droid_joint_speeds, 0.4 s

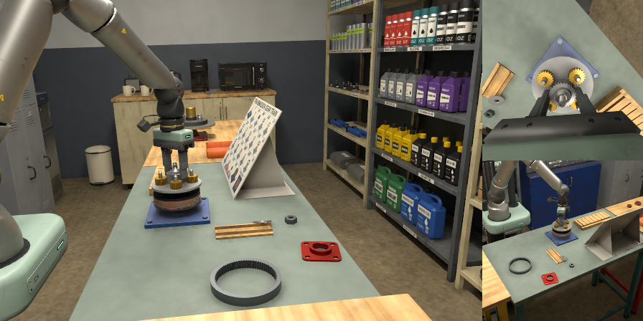R joints -27 23 16 111 -9 47 1, 401 301 941, 0 0 -100, -72 69 0, 49. Torso joints 498. Base. Camera 474 -727 1247, 10 96 -26, 99 -11 -3

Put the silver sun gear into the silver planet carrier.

[0.00, 0.02, 0.00, 0.00, 0.00, -0.02, 0.00, 0.46, 0.000, 0.000, 0.000, 0.000]
